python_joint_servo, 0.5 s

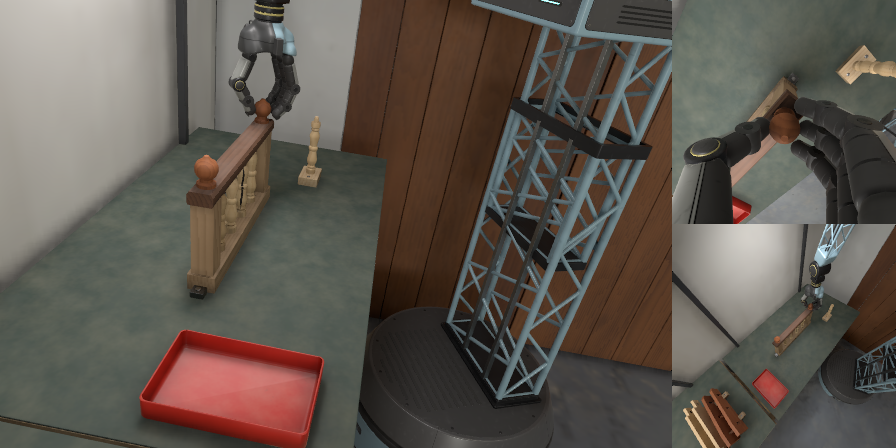R joints 6 51 -9 116 31 14 123, 605 -136 235, 1 0 -100, -97 -26 -1, 33, tips 0 -28 176, 30 21 178, 0 28 179, -30 21 178. Torso joints 809. Camera 772 954 571, -28 -83 -49, -96 25 13
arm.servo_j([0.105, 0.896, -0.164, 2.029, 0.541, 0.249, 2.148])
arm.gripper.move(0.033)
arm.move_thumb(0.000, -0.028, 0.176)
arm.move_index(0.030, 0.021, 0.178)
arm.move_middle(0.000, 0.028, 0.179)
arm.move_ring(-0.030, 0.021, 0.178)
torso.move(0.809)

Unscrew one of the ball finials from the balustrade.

arm.servo_j([0.107, 0.895, -0.163, 2.032, 0.542, 0.247, 2.147])
arm.gripper.move(0.016)
arm.move_thumb(0.000, 0.002, 0.163)
arm.move_index(0.030, 0.008, 0.173)
arm.move_middle(0.000, 0.005, 0.171)
arm.move_ring(-0.030, 0.008, 0.173)
